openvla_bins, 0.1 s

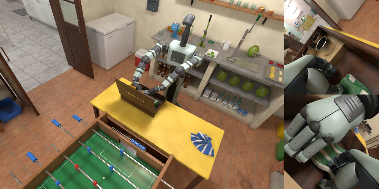R 5 77 1679, -8 69 72, 83 45 -34, 31, tips 12 17 104, 17 61 105, 3 61 105, -11 61 102. L 56 23 1728, -8 70 71, 81 46 -36, 31, tips 13 -18 105, 18 -61 106, 3 -61 105, -10 -61 102. Base. Camera 1281, 8 -70 -71

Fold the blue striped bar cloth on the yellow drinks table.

130 130 128 128 128 128 98 128 128 128 128 128 128 128 128 128 128 128 128 133 124 119 128 124 124 98 128 128 128 128 128 128 128 128 128 128 128 128 128 128 128
